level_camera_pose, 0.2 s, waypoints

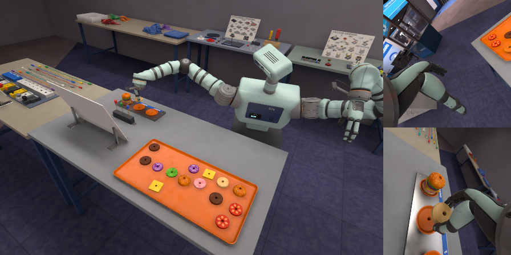R -320 694 1206, 0 100 1, -36 -1 93, 52, tips 13 7 104, 18 71 105, 4 71 105. L 569 451 601, 0 100 0, 28 0 96, 81, tips 13 10 103, 18 -89 104, 3 -90 105. Base. Camera 782, 2 61 80, 100 -4 0
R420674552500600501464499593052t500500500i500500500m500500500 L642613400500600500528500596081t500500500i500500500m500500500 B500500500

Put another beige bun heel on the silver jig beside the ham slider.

R420679552500600501464499593037t500504500i500497500m500499500
